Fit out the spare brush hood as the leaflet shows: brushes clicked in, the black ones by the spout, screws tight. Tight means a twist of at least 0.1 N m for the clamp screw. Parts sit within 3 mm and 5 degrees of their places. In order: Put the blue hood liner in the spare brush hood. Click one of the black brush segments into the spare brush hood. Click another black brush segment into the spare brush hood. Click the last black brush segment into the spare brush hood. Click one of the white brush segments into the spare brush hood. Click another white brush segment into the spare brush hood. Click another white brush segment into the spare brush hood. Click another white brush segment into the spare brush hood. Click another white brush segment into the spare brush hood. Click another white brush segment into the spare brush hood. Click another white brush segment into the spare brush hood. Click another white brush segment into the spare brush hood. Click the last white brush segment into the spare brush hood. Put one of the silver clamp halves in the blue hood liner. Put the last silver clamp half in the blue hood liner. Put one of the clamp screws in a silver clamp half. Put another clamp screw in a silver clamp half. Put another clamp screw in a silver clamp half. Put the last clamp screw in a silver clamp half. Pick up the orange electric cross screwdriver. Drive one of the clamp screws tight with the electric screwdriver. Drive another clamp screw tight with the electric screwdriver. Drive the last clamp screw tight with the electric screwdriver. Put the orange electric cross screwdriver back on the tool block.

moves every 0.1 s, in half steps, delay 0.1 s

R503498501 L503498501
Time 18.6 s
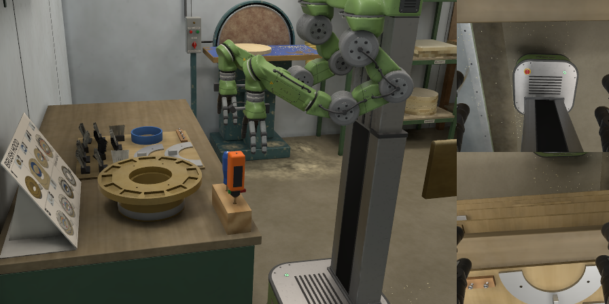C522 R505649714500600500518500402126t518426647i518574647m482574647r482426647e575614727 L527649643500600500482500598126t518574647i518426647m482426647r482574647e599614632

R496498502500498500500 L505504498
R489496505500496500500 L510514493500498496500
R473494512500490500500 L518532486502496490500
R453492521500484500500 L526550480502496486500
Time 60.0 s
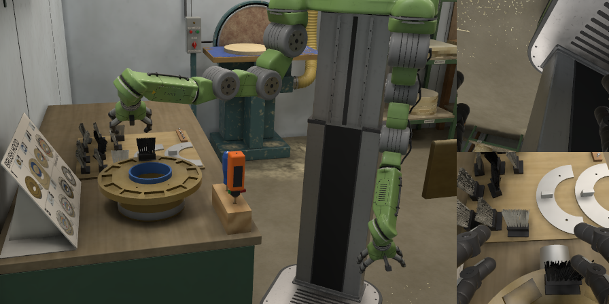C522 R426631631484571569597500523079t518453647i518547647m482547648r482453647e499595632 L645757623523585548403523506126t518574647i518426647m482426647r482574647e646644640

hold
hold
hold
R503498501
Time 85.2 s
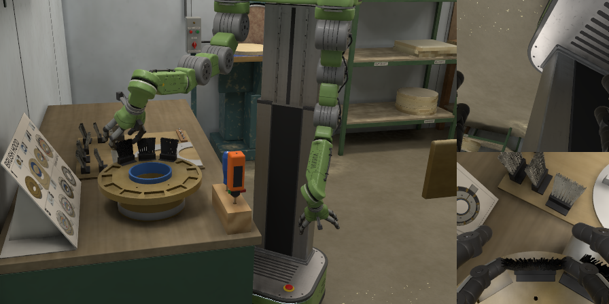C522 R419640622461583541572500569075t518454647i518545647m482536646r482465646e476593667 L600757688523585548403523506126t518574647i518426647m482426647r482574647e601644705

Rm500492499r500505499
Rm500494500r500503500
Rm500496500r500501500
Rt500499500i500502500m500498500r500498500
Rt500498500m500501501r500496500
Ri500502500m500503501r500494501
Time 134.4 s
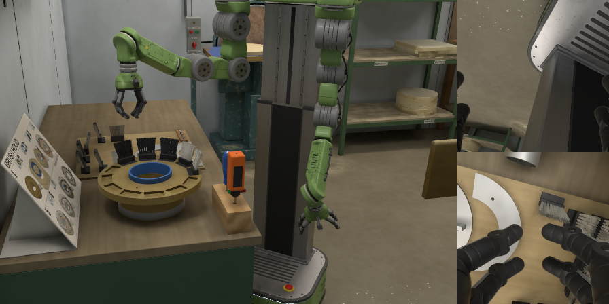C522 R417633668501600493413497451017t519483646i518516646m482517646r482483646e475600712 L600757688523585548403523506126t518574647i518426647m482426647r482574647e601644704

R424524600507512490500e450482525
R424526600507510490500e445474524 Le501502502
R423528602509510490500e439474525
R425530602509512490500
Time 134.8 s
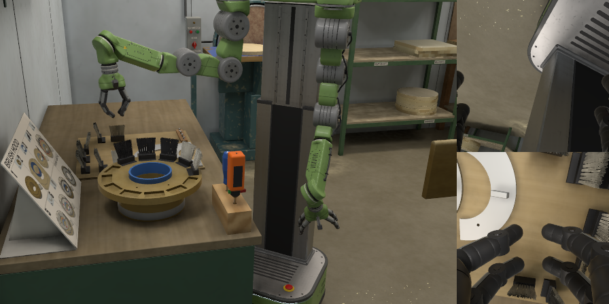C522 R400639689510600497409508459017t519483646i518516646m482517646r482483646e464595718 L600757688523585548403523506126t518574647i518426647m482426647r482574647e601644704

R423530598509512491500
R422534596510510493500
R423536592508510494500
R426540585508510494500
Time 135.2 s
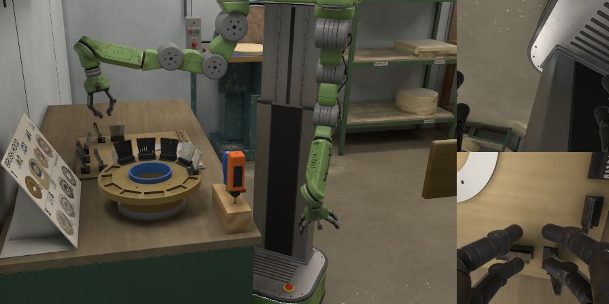C522 R383646710519598502407518467017t519483646i518516646m482517646r482483646e447592723 L600757688523585548403523506126t518574647i518426647m482426647r482574647e601644704

R438538572506508495500
R450532555505506498500
R467524534504504500500
R481514517
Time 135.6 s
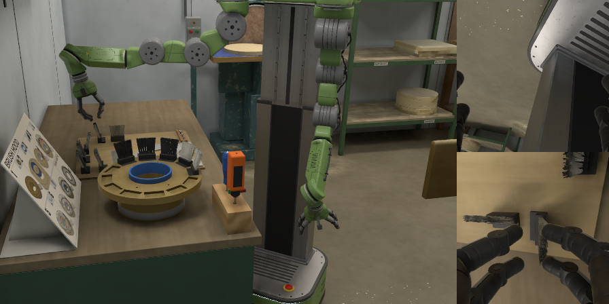C522 R370655727526596505407526474017t519483646i518516646m482517646r482483646e431587729 L600757688523585548403523506126t518574647i518426647m482426647r482574647e601644704

R492506506502500504500
hold
hold
hold
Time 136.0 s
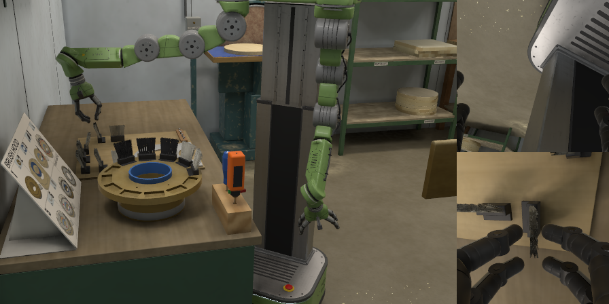C522 R367657729526596506407526475017t519483646i518516646m482517646r482483646e428585730 L600757688523585548403523506126t518574647i518426647m482426647r482574647e601644704

hold
hold
R504496500
R506496499
hold
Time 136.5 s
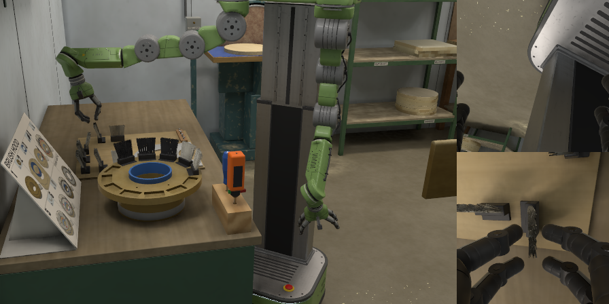C522 R367657729525597506407526475017t519483646i518516646m482517646r482483646e428586730 L600757688523585548403523506126t518574647i518426647m482426647r482574647e601644704

hold
hold
R507510501
R512524501
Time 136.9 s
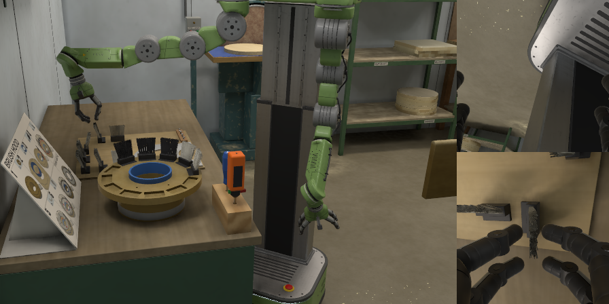C522 R367657729525597507407526475017t519483646i518516646m482517646r482483646e428586730 L600757688523585548403523506126t518574647i518426647m482426647r482574647e601644704

R516538502
R516544502
R514536502
R510522502
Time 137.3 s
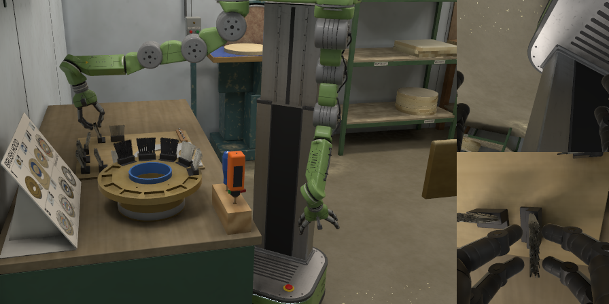C522 R370666729525597507407526475017t519483646i518516646m482517646r482483646e430592730 L600757688523585548403523506126t518574647i518426647m482426647r482574647e601644704

R508510503
hold
R503496501
hold
Rt500502500i500498500m500498500r500502500
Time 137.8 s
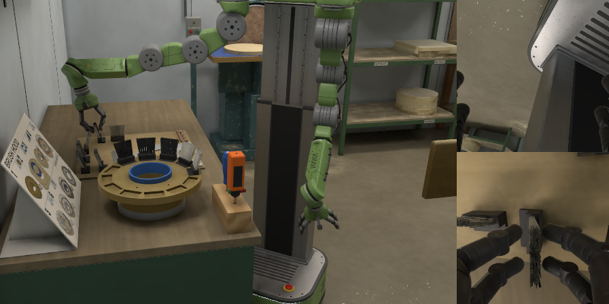C522 R370668729525597507407526475017t519483646i518516646m482517646r482483646e431595730 L600757688523585548403523506126t518574647i518426647m482426647r482574647e601644704

Rt500504500i500496500m500496500r500504500
Rt500504500r500504500
Rt500504500i500496500m500496500r500505500
Rt500504500i500496500m500496500r500505500
Rt500504500i500496500m500496500r500505500
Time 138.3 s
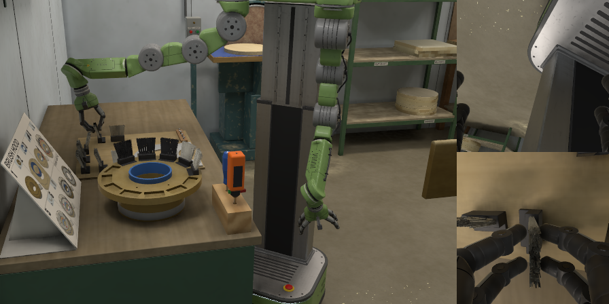C522 R370668729525597507407526475009t519488646i518513646m482513646r482487646e431594730 L600757688523585548403523506126t518574647i518426647m482426647r482574647e601644704

Rt500505500i500498500m500496500r500505500
Rt500505498i500492497m500493497r500508497
Rt500516491i500475487m500476487r500524487
Rt500526483i500461474m500462474r500537474
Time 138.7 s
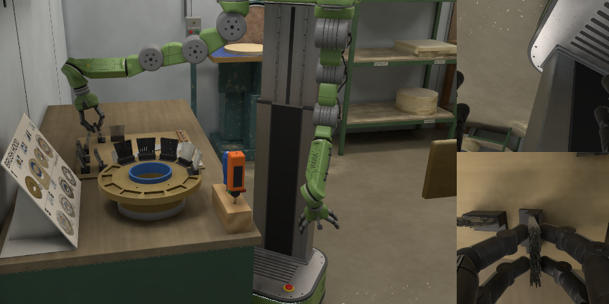C522 R370668729525597507407526475005t519491647i518511647m482511647r482490647e431594730 L600757688523585548403523506126t518574647i518426647m482426647r482574647e601644704

Rt500529480i500459469m500459470r500540469
R503490501t500528481i500459470m500460471r500539470
R503480501t500527482m500461472r500539471
R504466500r500538472
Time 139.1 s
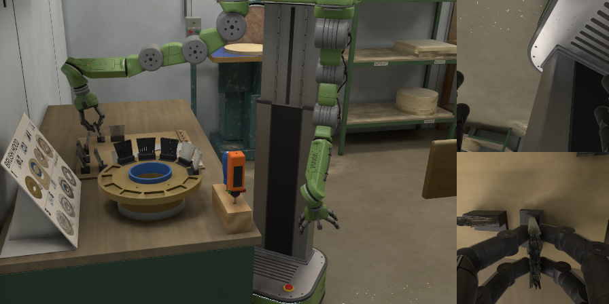C522 R370667729525597506407526475002t519492645i518510646m482510645r482492645e431594730 L600757688523585548403523506126t518574647i518426647m482426647r482574647e601644704

R505452502
R504434500e500464500 Le500502500
R504426500
R504430500
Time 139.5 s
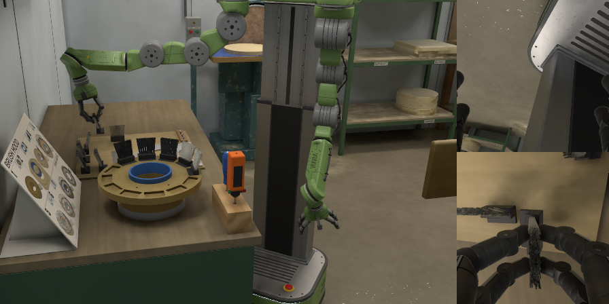C522 R370656729524597506407525475002t519492645i518510646m482510645r482492645e432591730 L600757688523585548403523506126t518574647i518426647m482426647r482574647e601644705

R505442502e497478499
R503458503
R503474501
R503486501
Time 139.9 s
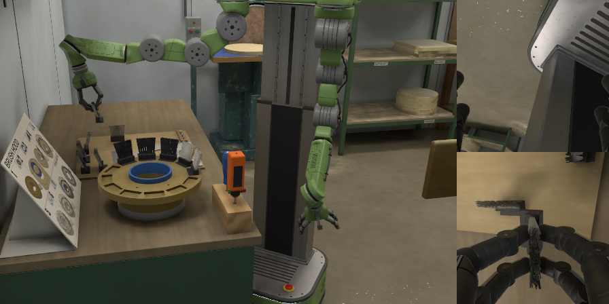C522 R370645729524597506407525475002t519492645i518510646m482510645r482492645e432585730 L600757688523585548403523506126t518574647i518426647m482426647r482574647e601644705

hold
hold
R504496500
R503486501e497486499 L503490501e499488498
R503472501e497470499 L503474501e499472498
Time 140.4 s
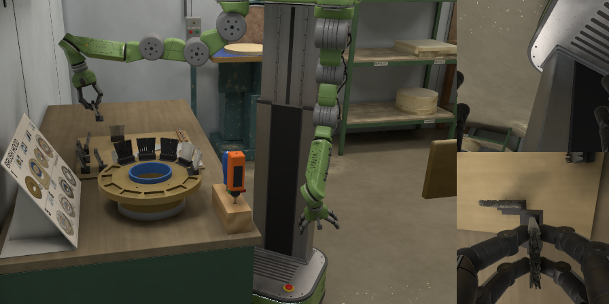C522 R370644729525597506407526475002t519492645i518510646m482510645r482492645e432584730 L600757688523585548403523506126t518574647i518426647m482426647r482574647e601644705

R503458501e498460501 L501460502e499458498
R505456502e498460501 L501458502e499458498
R505462502e498464501 L502466499e499464498
R504478500 L502482499e501482502
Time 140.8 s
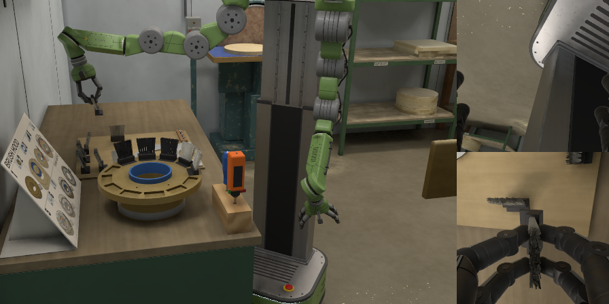C522 R370637729525597507407526475002t519492645i518510646m482510645r482492645e432576730 L600749688523585548403523506126t518574647i518426647m482426647r482574647e601637705

Le501496502
hold
hold
hold
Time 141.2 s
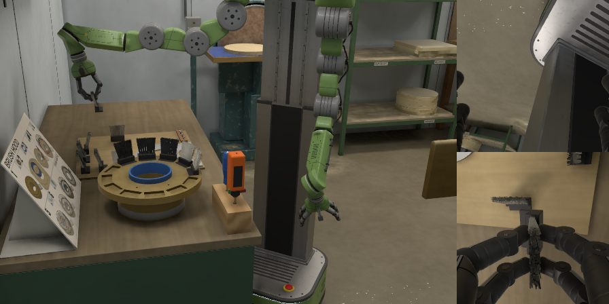C522 R370635729525597507407526475002t519492645i518510646m482510645r482492645e432574730 L600747688523585548403523506126t518574647i518426647m482426647r482574647e601635705

hold
B502502507
B508506523
R504498498 B514512540
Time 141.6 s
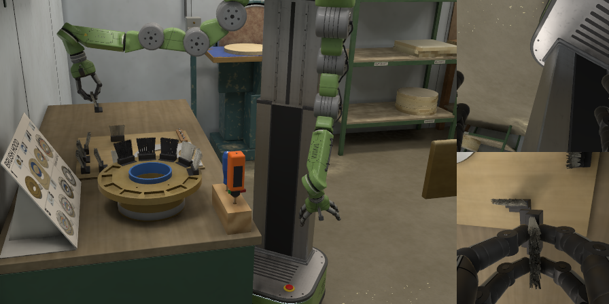C522 R371635726525597506407526473002t519492645i518510646m482510645r482492645e432574729 L600747688523585548403523505126t518574647i518426647m482426647r482574647e602635705

B517515550
B517515551
L503500497 B515512542
B509507524
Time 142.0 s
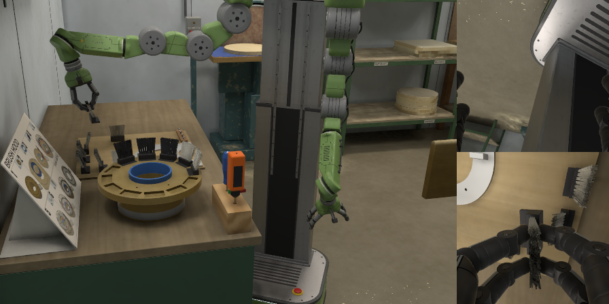C522 R376635689524597511412526461002t519492645i518510646m482510645r482492645e436574704 L609747685515585551403523491126t518574647i518426647m482426647r482574647e607635702

B505503513
B507504521
B514508538
B519512549
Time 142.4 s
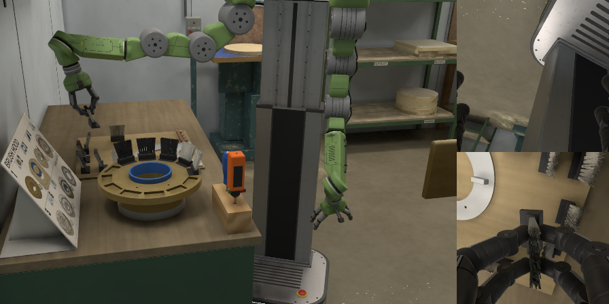C522 R379635676523597511415526455002t519492645i518510646m482510645r482492645e439574691 L612746685512585551404523485126t518574647i518426647m482426647r482574647e610635701

R511494480503500501500 B520512550
B517510542
B510506524
hold
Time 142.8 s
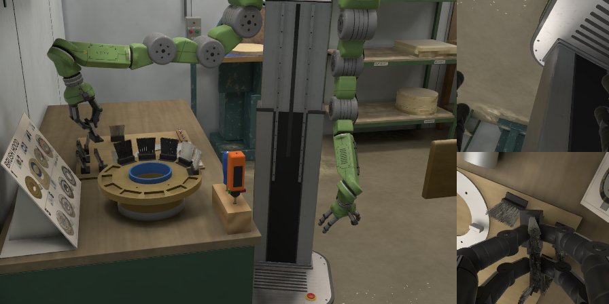C522 R391635639521597516421526444001t519492645i518510646m482510645r482492645e447574665 L620747681505584554407523472126t518574647i518426647m482426647r482574647e614635699

hold
hold
hold
hold
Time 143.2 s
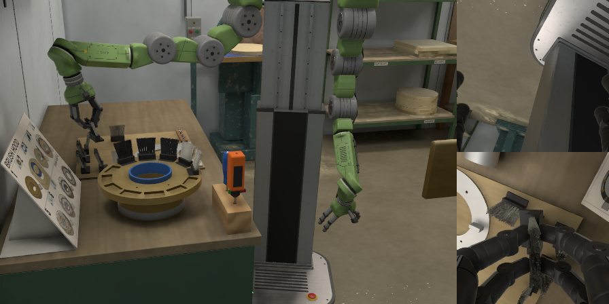C522 R390635643522597514421526444002t519492645i518510646m482510645r482492645e448574663 L619746684505585552407523472126t518574647i518426647m482426647r482574647e615635699

hold
hold
hold
hold
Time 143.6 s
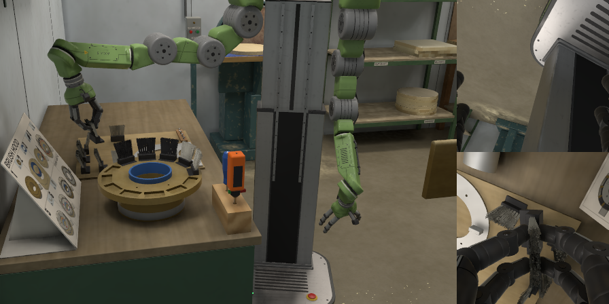C522 R391635640521597515421526444001t519492645i518510646m482510645r482492645e448574663 L620747682505585553407523472126t518574647i518426647m482426647r482574647e615635699

hold
R509492496498494501500
R520484482496488502500
R536474468494476501500e528506490
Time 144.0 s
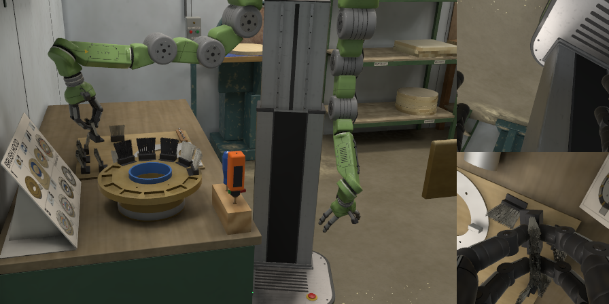C522 R391634640521597514423525442002t519492645i518510646m482510645r482492645e448574663 L619747683505585553407523472126t518574647i518426647m482426647r482574647e615635699

R550464456491464500500
R567458439487450501500
R583458426486436502500e565502478
R592464417486428502500e568504476
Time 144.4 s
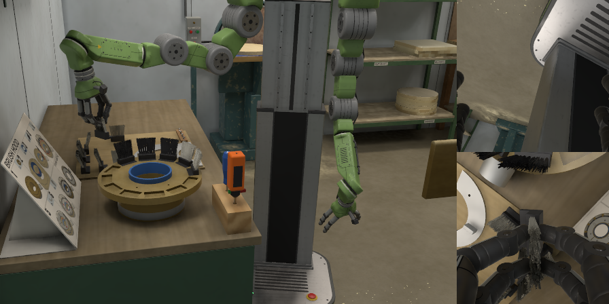C522 R402627628515598512444519419002t519492645i518510646m482510645r482492645e457574660 L620747682505585553407523472126t518574647i518426647m482426647r482574647e615635698

R596470411486426502500e567506474
R600476409486422504500
R605482411489422505500t500527483i500459469r500538473
R607486417491422504500
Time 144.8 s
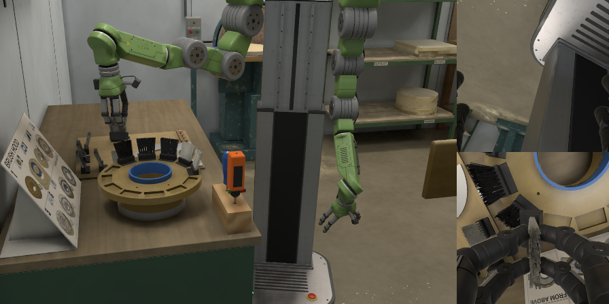C522 R422621609505600508495508400001t519492645i518510646m482510645r482492645e472576656 L620747682505585553407523472126t518574647i518426647m482426647r482574647e615634698

R611488424492422506500
R617490433494422507500
R623492441495422509500
R626496453498422510500e569524502
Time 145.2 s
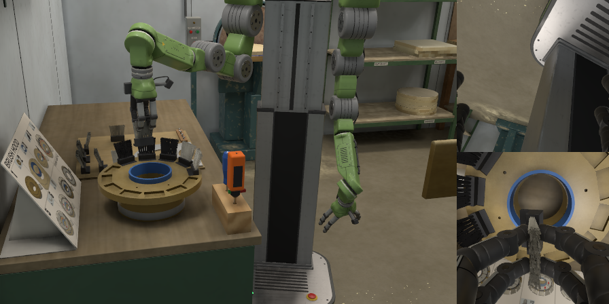C522 R446619593496600504550505414001t519492645i518510646m482510645r482492645e487578653 L620747682505585553407523472126t518574647i518426647m482426647r482574647e615634698

R626504463500424509500e566532506
R614518475501432508500e557542510 Le501504506
R600530484501442508500e549546511 Le500498500
R576540493503456507500e536546512 Le500496496
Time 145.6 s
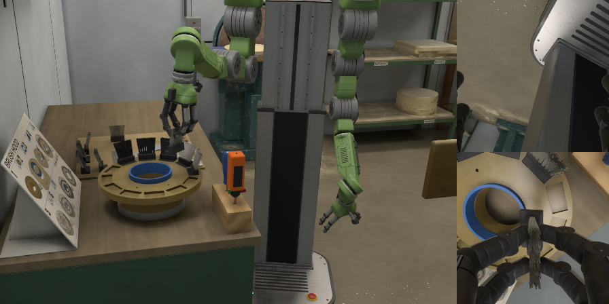C522 R471621586488599499587510451001t519492645i518510646m482510645r482492645e502585654 L620747683505585553407523472126t518574647i518426647m482426647r482574647e615635699

R552540499502470504500
R527532501501484502500
R512520501
R503510503
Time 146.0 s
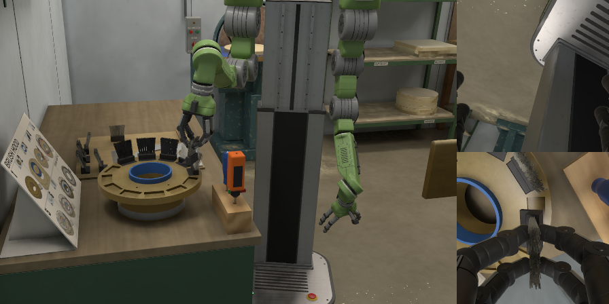C522 R480629585485599497594514469001t519492645i518510646m482510645r482492645e508593657 L620747682505585553407523472126t518574647i518426647m482426647r482574647e615635699

hold
hold
hold
R498514501501498497500
R497532499
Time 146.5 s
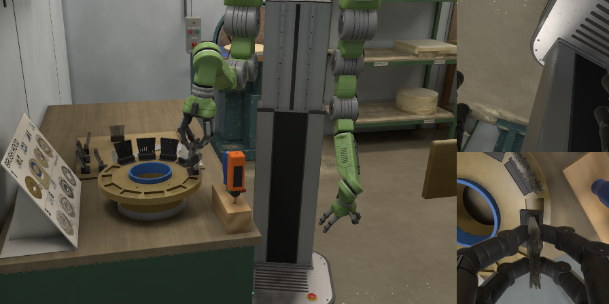C522 R480630585485599497594514469001t519492645i518510646m482510645r482492645e508594657 L620747682505585553407523472126t518574647i518426647m482426647r482574647e615635699

R497540499501498497500
R498538501
R499534503
R502528504
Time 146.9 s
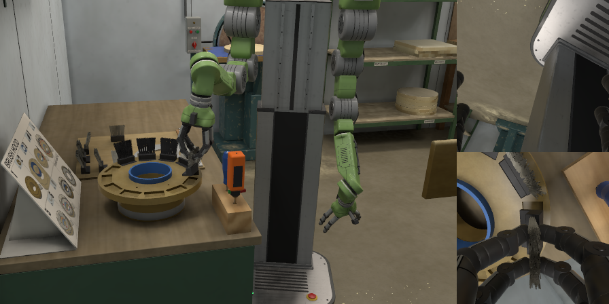C522 R480638584487599498595512470001t519492645i518510646m482510645r482492645e507598657 L620747682505585553407523472126t518574647i518426647m482426647r482574647e615635699

R502520504
R502516504
R497510508
R496506511
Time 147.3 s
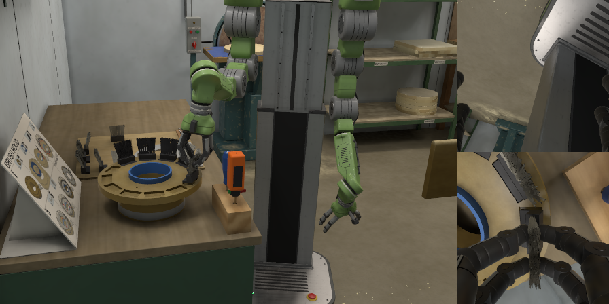C522 R480643585487599498595512470001t519492645i518510646m482510645r482492645e507602657 L620747682505585553407523472126t518574647i518426647m482426647r482574647e615635699

R500504504505500506500
R507506497512500512500
R512510492515500515500
R511512491514500516500
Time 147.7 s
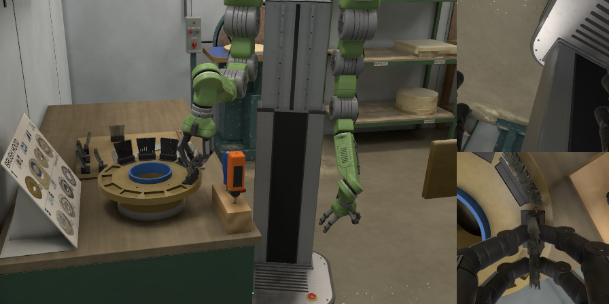C522 R480644585483598502594517471001t519492645i518510646m482509645r482492645e508601656 L620747683505585553407523472126t518574647i518426647m482426647r482574647e615635699

R506514495
R503520501
R499528503
R499536503502500499500
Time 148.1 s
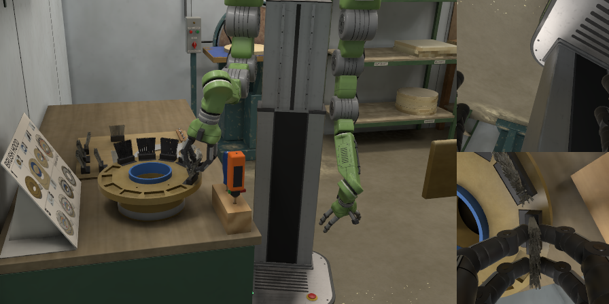C522 R481646584475597508592526472001t519492645i518509645m482509645r482492645e510601653 L620747683505585553407523472126t518574647i518426647m482426647r482574647e615635699

R499536503t500528482i500461472r500539471
hold
hold
R497514503
